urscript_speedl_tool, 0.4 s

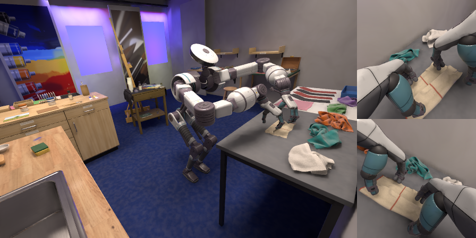R 607 548 1033, 4 99 16, 65 9 -75, 71, tips 21 12 153, 30 104 154, 6 104 155. L 728 544 1091, -18 98 3, -38 -9 92, 71, tips 21 -12 153, 30 -104 155, 6 -104 154. Base. Camera 1407, -3 41 91, 100 8 0

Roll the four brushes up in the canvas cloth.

speedl(in_tool([0.011, -0.027, 0.003, -0.24, -0.06, -0.03]), a=5) # right
rq_move(101) # right
set_thumb([0.000, 0.000, 0.000]) # right
set_index([0.000, 0.000, 0.000]) # right
set_middle([0.000, 0.000, 0.000]) # right
speedl(in_tool([-0.007, 0.026, 0.000, 0.22, 0.00, 0.03]), a=5) # left
rq_move(102) # left
set_thumb([0.000, 0.000, 0.000]) # left
set_index([0.000, 0.000, 0.000]) # left
set_middle([0.000, 0.000, 0.000]) # left
set_base([0.000, 0.000, 0.000])
